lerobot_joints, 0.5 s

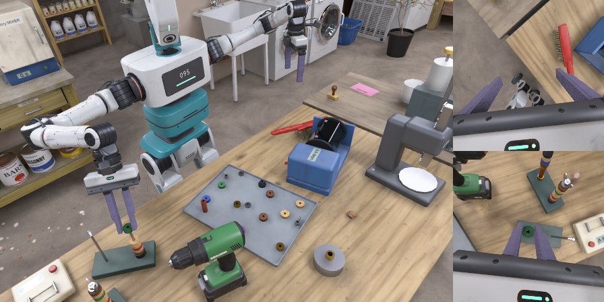R joints 114 81 -99 102 -103 88 52, 483 -518 167, 35 -23 -91, -54 -84 0, 27. L joints 122 72 -93 102 106 -114 89, 387 399 230, 0 0 -100, 83 -56 0, 128. Torso joints 380. Base. Camera 1075 -649 832, -58 51 -64, 71 70 -9
{"right_j1.pos": 113.8, "right_j2.pos": 81.1, "right_j3.pos": -98.9, "right_j4.pos": 101.5, "right_j5.pos": -103.2, "right_j6.pos": 88.4, "right_j7.pos": 51.8, "right_grip.pos": 21, "left_j1.pos": 121.5, "left_j2.pos": 72.2, "left_j3.pos": -93.5, "left_j4.pos": 102.0, "left_j5.pos": 105.8, "left_j6.pos": -113.7, "left_j7.pos": 88.9, "left_grip.pos": 100, "t1.pos": 380.2, "forward.pos": 0.0, "left.pos": 0.0, "turn_left.pos": 0.0}

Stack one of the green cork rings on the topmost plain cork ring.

{"right_j1.pos": 108.8, "right_j2.pos": 82.8, "right_j3.pos": -100.8, "right_j4.pos": 103.5, "right_j5.pos": -105.8, "right_j6.pos": 82.3, "right_j7.pos": 53.9, "right_grip.pos": 19, "left_j1.pos": 121.5, "left_j2.pos": 72.3, "left_j3.pos": -93.4, "left_j4.pos": 102.0, "left_j5.pos": 105.8, "left_j6.pos": -113.7, "left_j7.pos": 88.9, "left_grip.pos": 100, "t1.pos": 380.1, "forward.pos": -0.1, "left.pos": 0.0, "turn_left.pos": 0.0}
